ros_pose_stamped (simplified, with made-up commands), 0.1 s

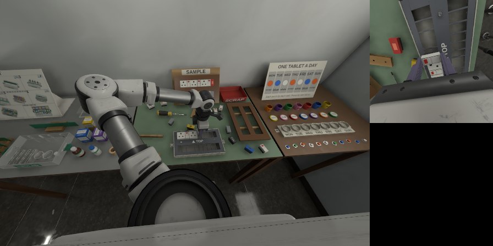R 623 -117 78, 0 0 -100, -100 0 0, 44. Base. Head -4 53. Camera 244 -6 650, 61 -5 -79, -8 -100 0
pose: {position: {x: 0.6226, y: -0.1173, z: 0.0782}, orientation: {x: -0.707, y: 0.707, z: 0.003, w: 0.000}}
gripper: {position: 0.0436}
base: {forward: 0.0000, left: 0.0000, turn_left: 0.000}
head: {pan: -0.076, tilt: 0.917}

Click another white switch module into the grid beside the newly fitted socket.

pose: {position: {x: 0.6216, y: -0.1172, z: 0.0712}, orientation: {x: -0.707, y: 0.707, z: 0.003, w: 0.000}}
gripper: {position: 0.0339}
head: {pan: -0.079, tilt: 0.917}
